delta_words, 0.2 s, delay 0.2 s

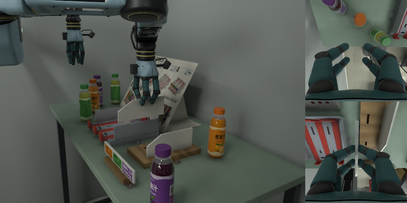R -19 233 840, 1 100 1, 50 0 -87, 0, tips 18 -6 130, 19 8 130, -19 8 130, -19 -7 130. L -338 149 1178, 0 100 0, 50 0 -86, 30, tips 19 23 131, 19 -23 131, -19 -23 131, -19 23 131. Base. Camera 397, 0 27 96, 100 -1 0

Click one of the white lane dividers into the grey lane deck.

R left 86 up 3 away 93 tipaway 0t500532475i500454453m500456455r500544454 L away 1 open 1t500499500i500500500m500500500r500500500 B500500500
